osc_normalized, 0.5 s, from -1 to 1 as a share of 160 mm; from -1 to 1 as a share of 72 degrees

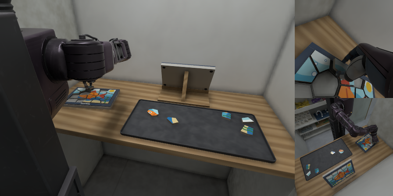R 549 18 869, 1 -1 -100, 96 -27 1, 13, tips 12 22 104, 12 57 105, 5 37 53, -9 35 47, -18 35 43. Base. Camera -356 -315 1307, 87 -1 -50, -1 -100 0

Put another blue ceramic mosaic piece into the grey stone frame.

[-0.004, 0.004, -0.015, -0.003, 0.002, -0.002, 1.00, 0.000, 0.000, 0.000, 0.000, 0.000, 0.000, 0.000, 0.000, 0.000, 0.000, 0.000, 0.000, 0.000, 0.000, 0.000, 0.000, 0.000, 0.000]
